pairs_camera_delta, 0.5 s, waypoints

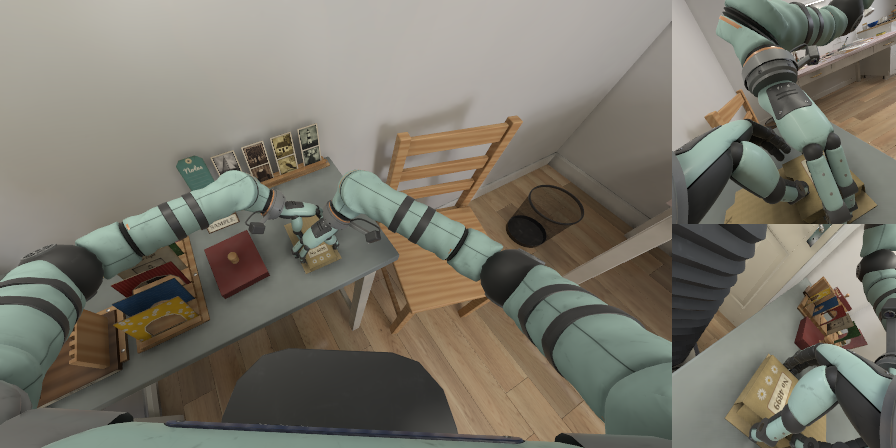R -43 67 635, -2 51 86, -93 32 -21, 69, tips 13 -4 104, 18 77 106, 4 79 106. L -44 30 635, 33 77 55, -88 46 -12, 39, tips 13 -13 105, 18 -66 106, 4 -65 106. Base. Head 2 52. Camera 583, 0 -55 -84

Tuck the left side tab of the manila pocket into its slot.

R: position x=+0 y=+0 z=+0 rotation rx=-0.4 ry=-0.5 rz=+0.5 grip=-4 thumb thumb_x=+0 thumb_y=+4 thumb_z=+1 index index_x=+0 index_y=+0 index_z=+0 middle middle_x=+0 middle_y=+0 middle_z=+0 | L: position x=+1 y=+3 z=+3 rotation rx=+0.1 ry=+0.2 rz=-0.2 grip=+2 thumb thumb_x=-5 thumb_y=+0 thumb_z=-1 index index_x=+0 index_y=+0 index_z=+0 middle middle_x=-1 middle_y=+0 middle_z=+0 | base forward=+0 left=+0 turn_left=+0.0 | head pan=+0.1 tilt=-0.2
